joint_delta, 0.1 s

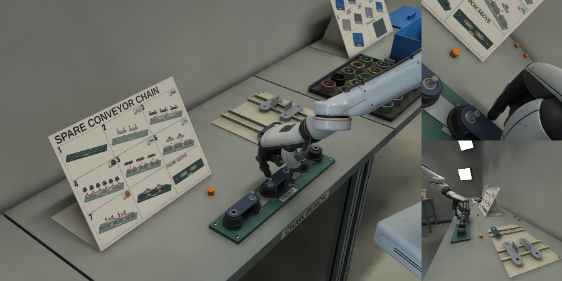R joints -62 -2 124 -62 52 59, 385 375 55, 7 -15 -99, 95 30 2, 26, tips 21 33 176, 21 100 178, 9 61 103, -14 58 90, -30 54 82. Torso joints 414. Base. Camera -556 1233 968, 70 -47 -54, -54 -84 3

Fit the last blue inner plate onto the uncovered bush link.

R500500500500500500501t500500500i500499500m500500502r500500503l500500502
